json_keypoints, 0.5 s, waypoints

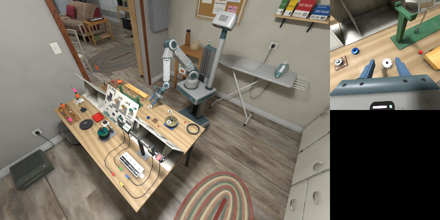R 581 11 888, 73 -11 -67, -16 -99 -1, 56. Base. Camera 1013 924 1811, -38 -58 -72, -84 55 -1
{"arm": {"points": [493.5, 23.7, 968.6, 587.2, 48.0, 888.2, 575.4, -26.9, 887.6]}, "base": [0.0, 0.0, 0.000]}

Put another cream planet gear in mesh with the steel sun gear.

{"arm": {"points": [513.4, 28.7, 918.8, 609.7, 39.1, 838.5, 587.2, -33.3, 837.9]}}
